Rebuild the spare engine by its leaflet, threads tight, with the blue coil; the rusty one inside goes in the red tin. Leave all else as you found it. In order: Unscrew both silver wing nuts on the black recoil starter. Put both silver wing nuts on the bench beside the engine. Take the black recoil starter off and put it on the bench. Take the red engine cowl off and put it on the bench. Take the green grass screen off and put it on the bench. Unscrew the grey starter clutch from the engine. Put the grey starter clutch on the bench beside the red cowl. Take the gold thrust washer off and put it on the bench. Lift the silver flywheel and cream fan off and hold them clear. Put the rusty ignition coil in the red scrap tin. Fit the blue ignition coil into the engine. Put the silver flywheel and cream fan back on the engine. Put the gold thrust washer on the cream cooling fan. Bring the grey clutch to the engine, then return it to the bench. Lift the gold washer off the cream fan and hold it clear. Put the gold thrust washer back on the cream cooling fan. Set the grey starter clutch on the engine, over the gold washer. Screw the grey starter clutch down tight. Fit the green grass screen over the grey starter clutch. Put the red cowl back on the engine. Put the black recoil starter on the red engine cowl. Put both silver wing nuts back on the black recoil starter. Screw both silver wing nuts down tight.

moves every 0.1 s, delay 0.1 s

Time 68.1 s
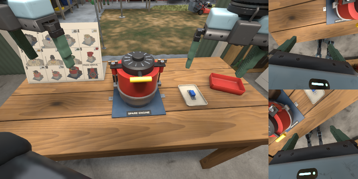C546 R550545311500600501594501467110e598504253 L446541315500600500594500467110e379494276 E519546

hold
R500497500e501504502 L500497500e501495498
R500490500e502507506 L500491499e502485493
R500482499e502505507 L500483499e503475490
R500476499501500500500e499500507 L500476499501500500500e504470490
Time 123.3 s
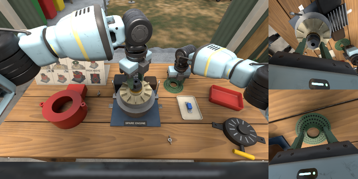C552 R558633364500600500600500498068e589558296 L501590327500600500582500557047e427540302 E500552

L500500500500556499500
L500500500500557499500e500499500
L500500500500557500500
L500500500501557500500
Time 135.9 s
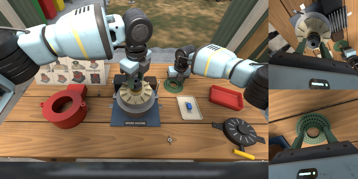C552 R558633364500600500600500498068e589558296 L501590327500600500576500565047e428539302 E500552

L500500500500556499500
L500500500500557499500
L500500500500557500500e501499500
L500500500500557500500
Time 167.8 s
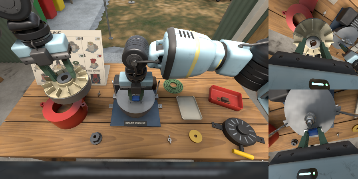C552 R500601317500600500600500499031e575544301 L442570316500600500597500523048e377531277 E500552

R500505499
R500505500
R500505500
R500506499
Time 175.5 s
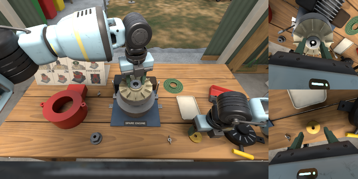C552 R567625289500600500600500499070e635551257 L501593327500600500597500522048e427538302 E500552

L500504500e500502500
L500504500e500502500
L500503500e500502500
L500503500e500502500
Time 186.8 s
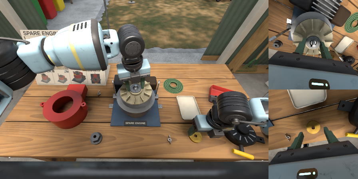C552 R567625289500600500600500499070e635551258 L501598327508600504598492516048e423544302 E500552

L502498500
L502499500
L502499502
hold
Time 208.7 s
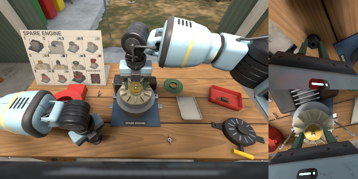C552 R500596328500600500600500499065e572542302 L457632286500600500573500568034e381563279 E500552

R506475504 L505474505500497500500
R514469509500500500503 L511463510500494500500
R530474519 L519458516500491500500e516478519
R545482528501501499500 L526457522500488500500
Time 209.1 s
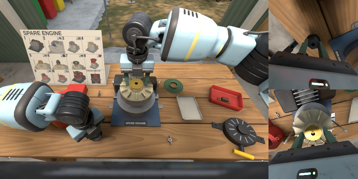C552 R502589329500600499600500500064e575539301 L460622288500600500570500571034e383559281 E500552

R557491533e530491493 L529456525500487500500
R554498532 L528456525500486500500
R551499532 L526456526500486500500
R550501531 L528458527500486499500
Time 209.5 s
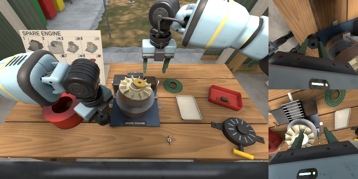C552 R525584343500600500600500499068e588535298 L472601300500600500553500585034e396547293 E500552

R549507530 L532463529500484499500
R545515527 L534469532500483500500
R536529522 L537475535501481500500
R527542517 L538482536501480500500e542485511
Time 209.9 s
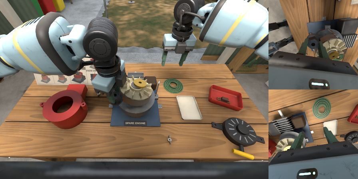C552 R545588356500600500600500499068e594539296 L486586313499600499530502595034e413540299 E500552

R522552514 L540490541505481497500e539489508
R521558515500501500500 L534504538504485498500e531497505
R517557511 L520508521503491498500
R511546507 L507505508503496499500
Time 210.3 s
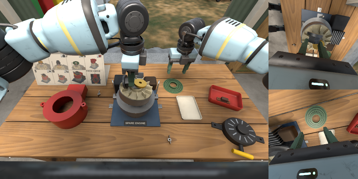C552 R555611361500600499600500498068e593550295 L500583325499600498506502600034e427537301 E500552

R507533503 L500504501
R504524502
R502513502 L500502501
R500505501
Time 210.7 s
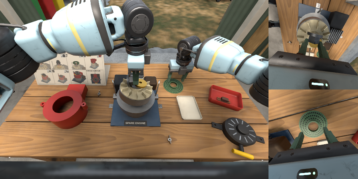C552 R558625364500600500600500498068e591556296 L501584327500600500504500600034e428538302 E500552

hold
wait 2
R500500500
L500501500
L500500500
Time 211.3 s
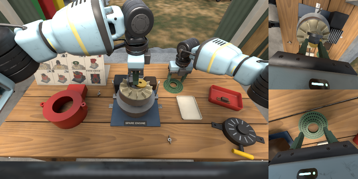C552 R558625364500600500600500498068e591556296 L501585327500600500504500600034e428538302 E500552

L500497500
L500493500
L500487500500499500500
L500481499
L500477499500500500500
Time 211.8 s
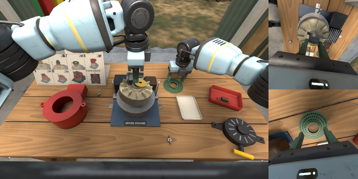C552 R558625364500600500600500498068e591556295 L501580327500600500503500600034e428536302 E500552

L500478500
L500482500
L499489500
L500494500
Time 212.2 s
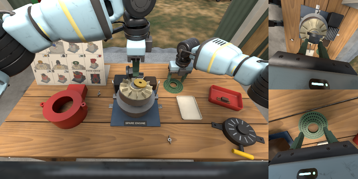C552 R558625364500600500600500498068e591556295 L501572327500600500504500600034e429532302 E500552

hold
hold
hold
L487500488500500496500
L474500476500500493500
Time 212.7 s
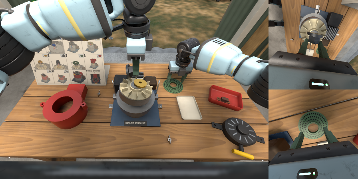C552 R558625364500600500600500498068e591556295 L501572327500600500504500600034e429532302 E500552

L467499472499500491500
L467499471499500491500e448508486
L468500471499500491500
R501499500 L470501472499500491500
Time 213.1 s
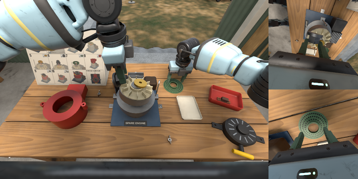C552 R558625364500600500600500498068e591556295 L489572316513599500504500600034e409536298 E500552

R500494500 L474511476499499489500
R498485499 L478520479500497487500
R495471497500502500500 L481524481500496486500
R492458495500503500500 L481524482500496487500
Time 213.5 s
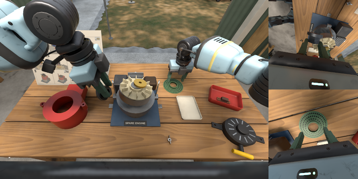C552 R558622364500600500600500498068e592555295 L477576306529596500501500600034e388544288 E500552

R487449492500505500500 L481524482500497487500
R481446489499507500500 L481525483500497486500
R479446487499508500500 L481524483501496486500
R476449485500509500500 L482524483501495487500
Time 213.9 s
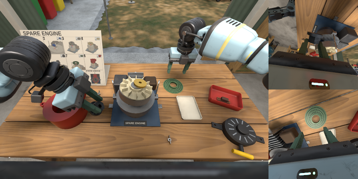C552 R552602360500600500600500491068e594545296 L469587298548587502496500600034e371554271 E500552

R470459481500511500500 L487522486501494487500
R462470477500514500500e490482503 L493520489502493486500
R455481473500517500500e485485505 L495520490503492486500
R451487470500518500500 L495519490503491487500
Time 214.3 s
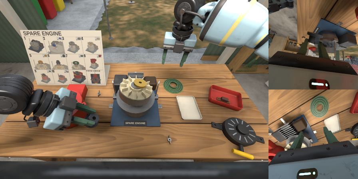C552 R537582351500600501596500471068e590534297 L463598291567574510485499599034e358556246 E500552

R449490468499519500500 L495518490503491487500
R449490469500519500500 L496519490503491486500
R453494472500518500500 L495519491503491486500
R460498475500516501500 L495518492503492488500
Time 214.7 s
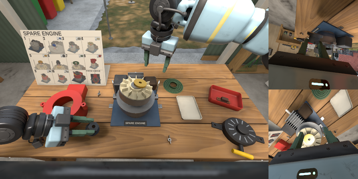C552 R515578337501600500584499446068e579532300 L461607287578558523472499596034e354554234 E500552

R473502483500511501500 L497519495502495493500
R485505491500506500500 L499521498501498497500
R495506497 L500522500
L500522501
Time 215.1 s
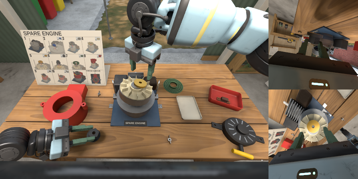C552 R504579331501600500575499434068e574532301 L460616285581550530466500594034e355557233 E500552

R500501500 L500517500
L500512500
L500510500
L500510500
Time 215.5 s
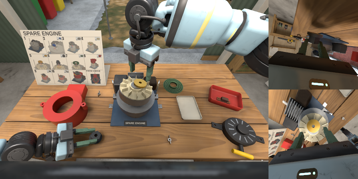C552 R504580331501600500575499434068e575532301 L460623285581550530466500594034e356561234 E500552

L500506500
hold
L500499500
hold
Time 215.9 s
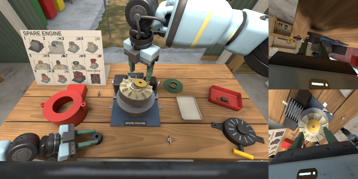C552 R504580331501600500575499434068e575532301 L460625285581550530466500594034e356561234 E500552

L500500500
L500502500
L501503500
L501504500
L500505500
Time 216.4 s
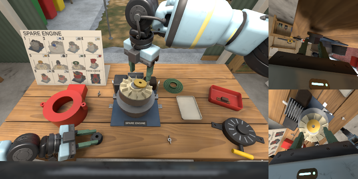C552 R504580331501600500575499434068e575532301 L460627285581550530466500594034e356562235 E500552

L500505500e501500505
L500505500
L499499500e500501497
L499497500
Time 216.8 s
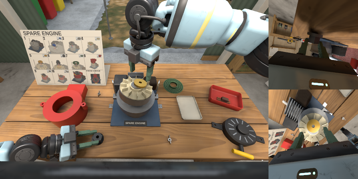C552 R504580331501600500575499434068e575532301 L460628285582550530466500594034e356562235 E500552

hold
hold
hold
hold
R501505500496502503500 L501501500
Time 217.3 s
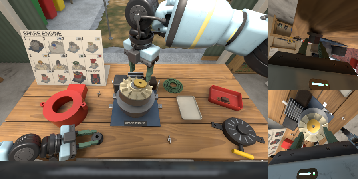C552 R504580331501600500575499434068e575532301 L460627285581550530466500594034e356562235 E500552

R502510501492503506500 L501502500
R503513502490504507500 L500503500
R502512502490504507500 L500502500
R502512502491504508500
